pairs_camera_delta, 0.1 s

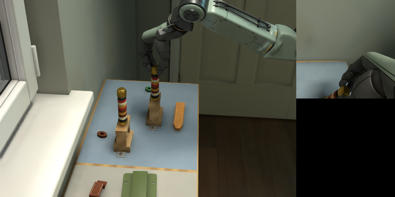R 22 -90 1295, 0 84 54, -62 -43 66, 17, tips 19 38 148, 30 74 150, 8 74 149, -13 51 67. Camera 813, 0 -84 -54

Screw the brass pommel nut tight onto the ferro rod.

position x=-1 y=-1 z=-1 rotation rx=+0.0 ry=+14.4 rz=+8.7 grip=-14 thumb thumb_x=+1 thumb_y=+6 thumb_z=-1 index index_x=+0 index_y=-3 index_z=-1 middle middle_x=+1 middle_y=-2 middle_z=-1 ring ring_x=+0 ring_y=+0 ring_z=+0
